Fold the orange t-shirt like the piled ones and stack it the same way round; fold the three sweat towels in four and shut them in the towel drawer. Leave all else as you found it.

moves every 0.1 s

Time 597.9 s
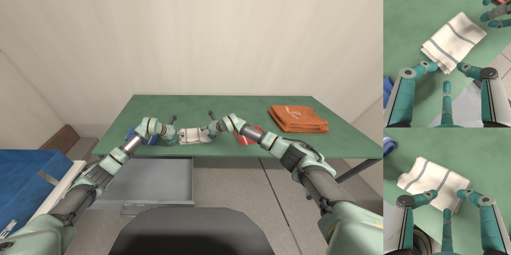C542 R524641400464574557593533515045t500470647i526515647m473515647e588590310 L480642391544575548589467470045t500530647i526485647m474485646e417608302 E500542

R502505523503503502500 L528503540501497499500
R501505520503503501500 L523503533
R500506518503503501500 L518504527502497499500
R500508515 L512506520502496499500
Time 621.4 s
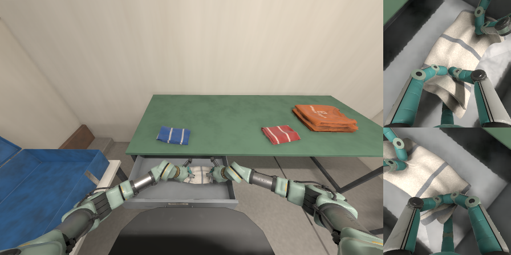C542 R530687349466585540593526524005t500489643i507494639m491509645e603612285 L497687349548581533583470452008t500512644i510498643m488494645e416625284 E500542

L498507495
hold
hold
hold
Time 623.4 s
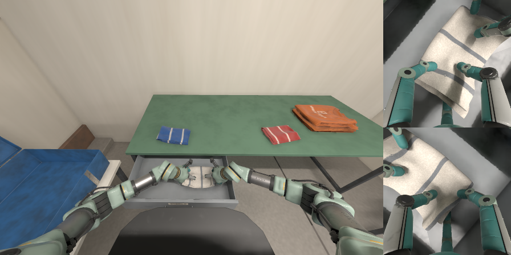C542 R531689348469588537595524522045t500470646i527516647m473515646e602612286 L496689348545583532584472453046t500530647i527485647m473484646e416624285 E500542

R500497498499500499500
R501498496499500499500 L496497497
R502497493498500499500 L493498496500500501500
R504497488498500498500 L487498493
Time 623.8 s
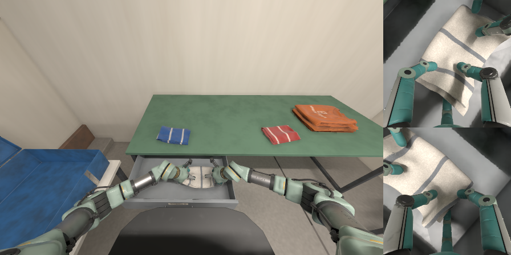C542 R531688347470588536595523522045t500470646i527515647m473515646e602611287 L495688347545584531584473453046t500530647i527485647m473485646e415624285 E500542

R505497483498500498500 L483498491e487500492
R507497478498500498500 L477498489e482499489
R508496475 L474498488e479498488
R508495475498500499500 L473498487499500500500e478496489
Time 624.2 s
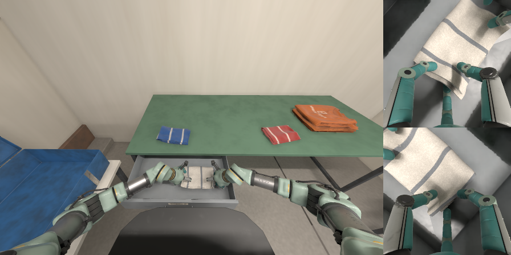C542 R534688341472590534595522521045t500470646i527515647m473515646e605610284 L488688344544584531584473453046t500530647i527485647m474485646e409624281 E500542

R508495477498500498500 L474498488
R506495481 L476498490499500501500
R506494485 L480496493
R505489489500499500500 L483491496500499500500
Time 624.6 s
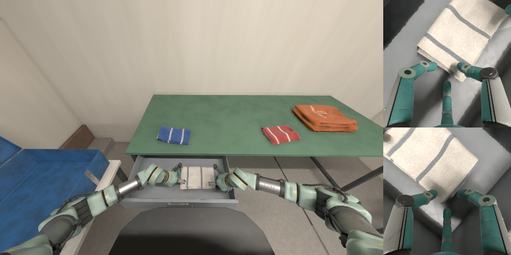C542 R536686335473591532596521521045t500470646i527515647m473515646e609609282 L480688341544585530584473453046t500530647i527485647m474485646e403622278 E500542

R504483493501499501500 L486484498501497499500
R504474496502498502500 L489473499501496499500
R503466497503498503500 L490464500501496499500
R503460498503498503500 L492456501501496499500
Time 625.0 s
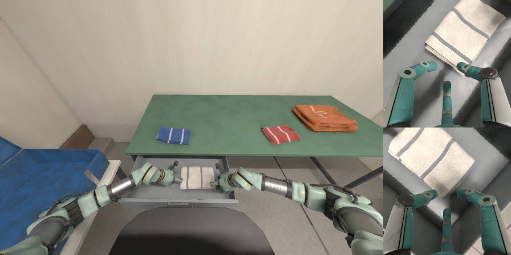C542 R538679333471590533595522523045t500470646i527515647m473515646e613606281 L476681341543584533586473456046t500530647i527485647m474485646e398619277 E500542

R502458498504498503500 L492455501501496499500
R502462498504499503500 L494459501501496499500
R502469498503499503500 L495466501501497499500
R501479498502499502500 L497478500500498499500
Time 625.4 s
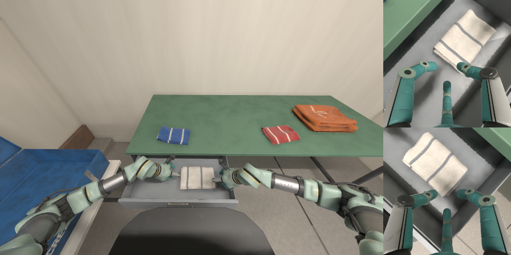C542 R538667333468587537594524525045t500470646i527515647m473515646e618601280 L474667342543583536587472460046t500530647i527485647m474485646e393615278 E500542

L498487500
R500495499
hold
L500499499
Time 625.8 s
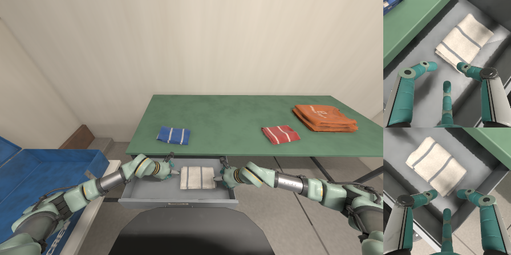C542 R538664333467587537593525526045t500470646i527515647m473515646e619599279 L474665342543583536587472460046t500530647i527485647m474485646e392613279 E500542

hold
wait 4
R492490508502500502500 L496491506501498499500
R483481517503500503500e490496517 L492481515502496498500
R473470527504500504500 L487470524503494497500
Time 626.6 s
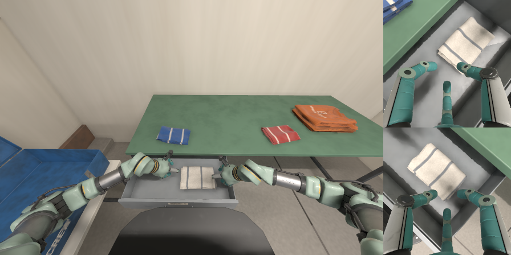C542 R535661336465585539593526527045t500470646i527516647m473515646e618599281 L472661345543582538588471462046t500530647i527485647m474485646e391613279 E500542

R467465533504500504500 L485464530503494497500
R463462537505500504500 L483461534504494497500
R462462540505500504500 L482461537504494497500
R462467541505500504500 L483467537503494496500
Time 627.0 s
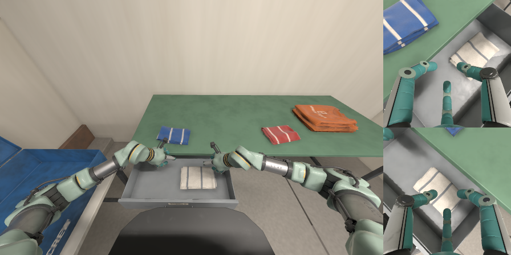C542 R524650348461582543591529528045t500470646i527516647m473515646e611597291 L467650356543579544589470467046t500530647i527485647m474485646e389607283 E500542

R463474541504500504500 L483474538503494496500
R465482541504501503500 L484483538503494497500
R467489541504502503500 L485489540503495498500
R467494542503503502500 L485494542503495498500
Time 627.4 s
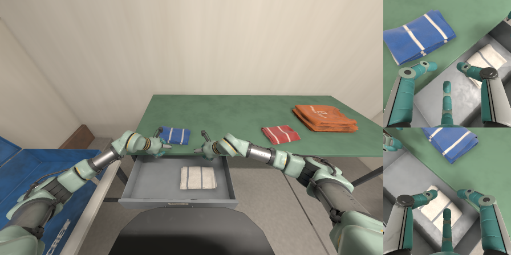C542 R512644362459578547591531528045t500470646i527516646m473515646e600597301 L462644369543576549590467472046t500530647i527485647m474485646e390604287 E500542

R467496544503503502500 L485496545503495498500e516499517
R467496546503503502500 L484497546503495499500e519499518
R467496546503503502500 L484496547502495499500
R468496546503503502500 L484497547502495499500
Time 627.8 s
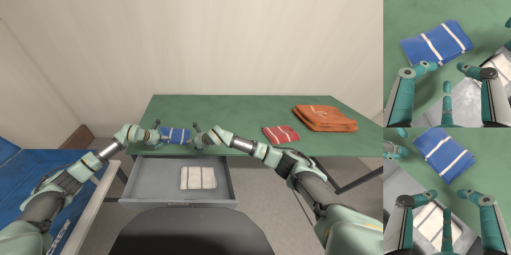C542 R501644378459576550591532526045t500470646i527516646m473515646e586597308 L456644385541574553591466476046t500530647i527485647m474485646e395603292 E500542

R469496545503503502500 L484497547503495499500
R471497543503503502500 L486497545503495499500
R473498541503504502500 L487497543503495499500
R476497538503504502500 L489497539502495498500
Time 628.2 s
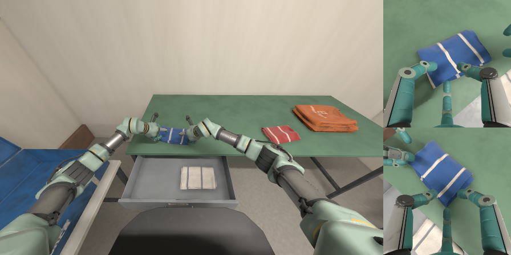C542 R491643392459574553591534524045t500470646i527515646m473515646e571596313 L452643400540572557592465480046t500530647i527485647m474485646e402601299 E500542

R479497534503504502500 L491498536502494498500
R483498528503503502500 L493497530503494499500
R487499523503503502500 L496498525503495499500
R491501519 L499501519502496499500
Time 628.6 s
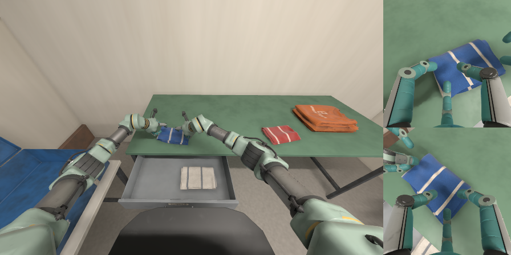C542 R486643402459572557591535521045t500470646i527515646m473515646e558594316 L449643410538570561592464484046t500530647i527485647m474485646e410598305 E500542

R493504515502502501500 L501504516
R495509513502502501500 L503509512501498500500
R496514510 L504513510
R498516507 L504515507502499500500
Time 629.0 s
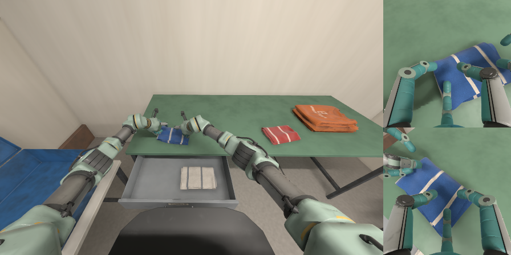C542 R483647407459570558591536520045t500470646i527515646m473515646e550593316 L450647415537569562592463486046t500530647i527485647m474485646e416597308 E500542

R499515504501501501500 L503514505502499500500
R500512501 L503513502
R500510499 L502510499
R501508498 L502508498
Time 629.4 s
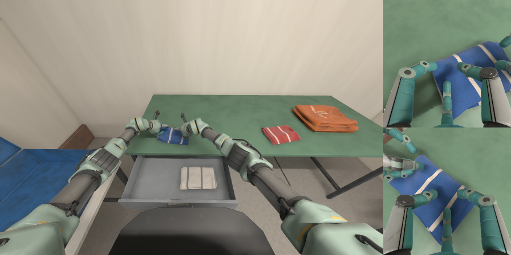C542 R483652409459570559591536520045t500470646i527515646m473515646e544594315 L450652417537568563592463486046t500530647i527485647m474485646e421598310 E500542

R501507497 L501507497
R501505497 L501506497
R502504497 L501504497
hold
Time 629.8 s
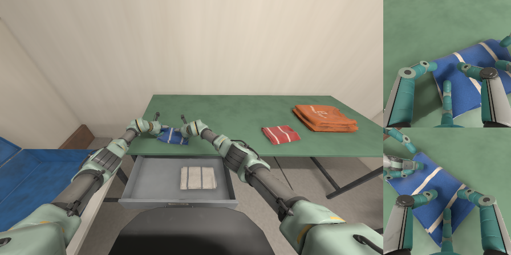C542 R483654409459570559591536520045t500470646i527515646m474515646e542595315 L450654417537568563592463486044t500530647i527485647m476486646e423598310 E500542

Lm498498501
Lm497498501
hold
Rm498501501 Lm496497501
Rm498502501
R501499497 Lm495497502
R501500497m497502501 L501500497
R501500495501500500500 L502501495m495497502
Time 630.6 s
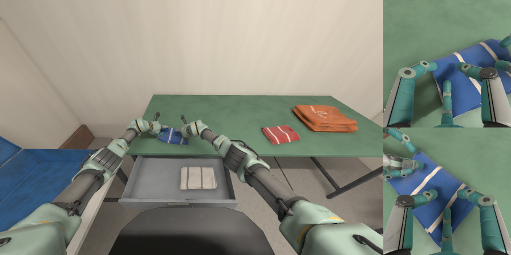C542 R483654409459570559591536520044t500470646i527515646m475514646e542595315 L450654417537568563592463486045t500530647i527485647m475486647e423598311 E500542

R503500493 L503501492m495497501
R505500490 L505501488500501500500
R508500487m496502501 L507500483m494497501
R510499484m495503502 L509500479499502500500m493497501
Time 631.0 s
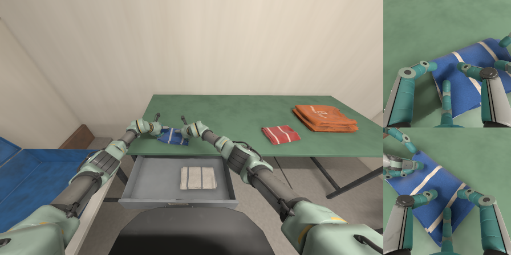C542 R484654407460569560591536520043t500470646i527515646m476514646e546597314 L451654415537568563592464485044t500530647i527485647m477485646e420600308 E500542

R512499483m494503502 L510500478m492498502
R511499484 L511501479m491498502
R510500486500499500500m494504501 L509501481500501500500e493512490
R508500489m494504501 L507501485e496509494
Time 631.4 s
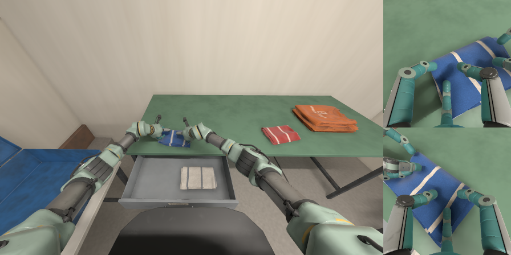C542 R487654403459569560591536521044t500470646i527515646m475514647e554600313 L454654409538569562592464484045t500530647i527485647m475484647e415604304 E500542

Lm491498501e500506497
Rm494504501 L503501494499501499500
L502501496m491498501
Rm494504501
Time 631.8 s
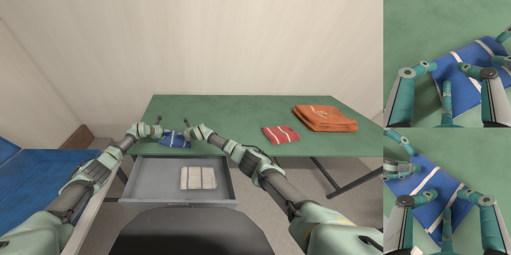C542 R488654402459569560591536521045t500470646i527515646m474515647e556600313 L455654408538569562592464483045t500530647i527485647m474484647e414605303 E500542

L502501497500500500500
Rm494504501 Lm492498501
hold
hold
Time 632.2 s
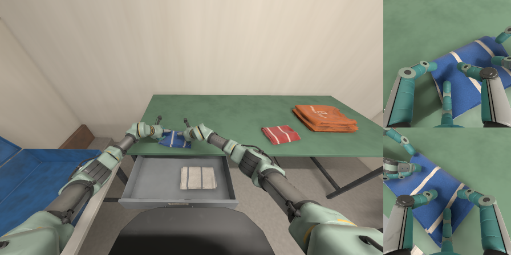C542 R488654401459569559591536521045t500470646i527515646m474515647e556600313 L455654408538568562592464483046t500530647i527485647m474484647e414605303 E500542

R504501495 L503501493499501500500m492499501
R507501491499500500500m494504501 L506501488499502500500
R510501487 L508501483499503500500
R511500484 L510501479
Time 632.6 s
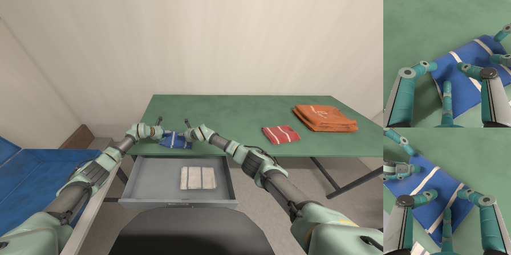C542 R489654399459569559591536521045t500470646i527515646m474515646e559601312 L456654405540569561591464482046t500530647i527485647m473485646e413605302 E500542

R512500483 L511501477499503500500
R513501482m493504501 L512502474499503500500
R514501481500499500500 L513501473499503500500
R514501480 L514501472499503500500m493497502
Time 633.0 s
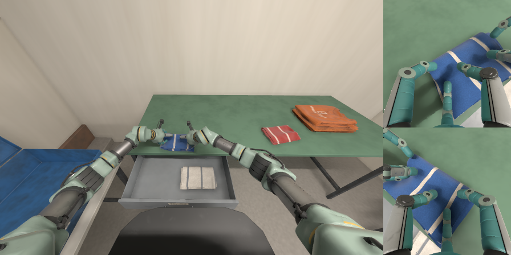C542 R493654394459569559591536522045t500470646i527515646m473515646e566603310 L460654397541569559591464479046t500530647i527485647m473485646e409608298 E500542

R515501479499499499500 L514501472499503500500
R514501479 L514501472499503500500
R514501480m494504502 L513502472499503500500m494498501
R514501481m495504502 L513502473499504500500
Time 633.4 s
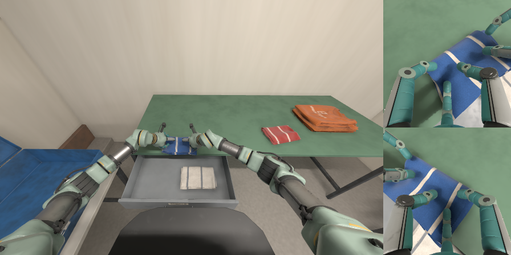C542 R497654388459570558591535522045t500470646i527515646m473515647e573605308 L464654389543570557590464476046t500530647i527485647m473485647e405610294 E500542

R513501482499499500500 L511502475e496508490
R512501484 L511502478499504500500m494498501e498507491
R510501486 L509501481m494498501
R508501489m495505501 L507501485499503501500
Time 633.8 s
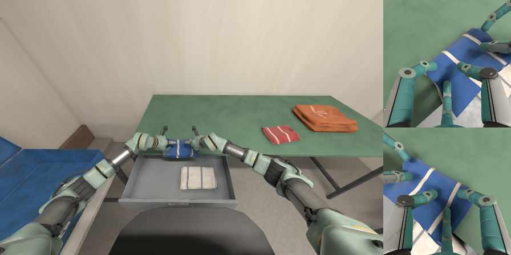C542 R500654384458570557591536523045t500470646i527515646m473514647e579605306 L467654383545570555589464473046t500530647i527485647m473485647e403612291 E500542

R506501492 L504501489
hold
L501501496500501500500m494498501
hold
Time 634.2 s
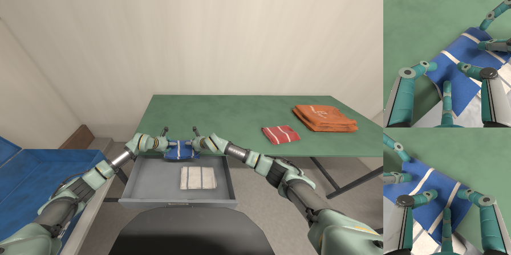C542 R501654383458570557591536523045t500470646i527515646m474514647e580606305 L468654382545570555589465472046t500530647i527485647m473485647e403612290 E500542

Rm495506501
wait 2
R502500499 Le499497503
Le494489507
Le490481511
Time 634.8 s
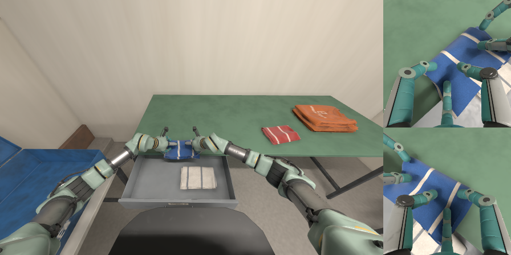C542 R501654383458571557591536523045t500470646i527515646m474515647e580606305 L468654382546570555589465471046t500530647i527485647m473485647e402611291 E500542

Le488476513
Lm495497501e489474514
Le490473514
Rm495506501 Le492473515
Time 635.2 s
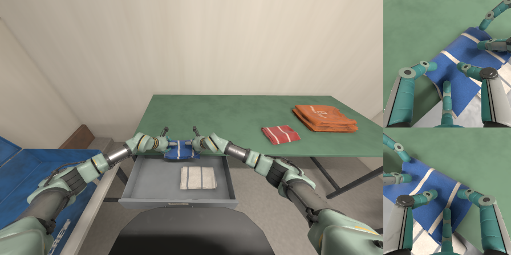C542 R501654383458571557591536522045t500470646i527515646m474515647e580606305 L468654382545570555589465471046t500530647i527485647m474485647e398603295 E500542

L500501498e494473515
Le496473515
Le497473515
hold
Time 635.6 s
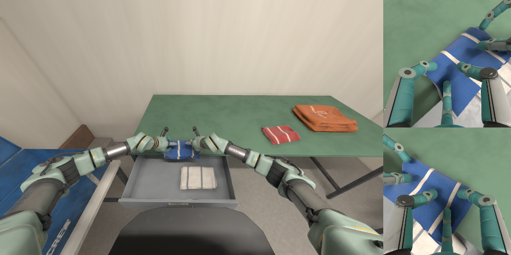C542 R501654383458571557591536522045t500470646i527515646m473515647e580606305 L468654382545570555589465471046t500530647i527485647m473485647e395594299 E500542

Lm495498502
Le501494504
hold
hold
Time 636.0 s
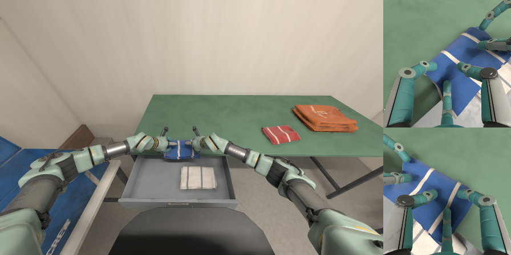C542 R501654383458571557591536523045t500470646i527515646m473515647e580606305 L468654382546570554589465471046t500530647i527485647m474485647e395590301 E500542

hold
Lm495497501
R502499498t500494500i505503500m489510501 L500499498t500506500i504497500m490494500
R502494499500499500500t500492500i506503500m487511501 L500494498500501500500t500508500i506496500m487493500
R503488499501498500500t500494500i505503500m486511500 L500489498500502500500t500506500i505497500m486492500
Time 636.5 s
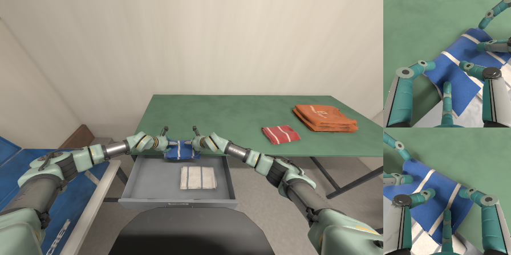C542 R501653383458570557590536523056t500463646i531518647m469518647e580605305 L468653382546570554589464471056t500537647i531482647m469483647e395590301 E500542

R504483499501497500500m488510500 L499484498500503500500m487492500
R504480499501497500500 L498480498501503499500
R503481499501497500500 L498480498501503499500
R503484498501496500500t500493500i507504500m491505499 L498484498501503499500t500507500i506497500m492494499
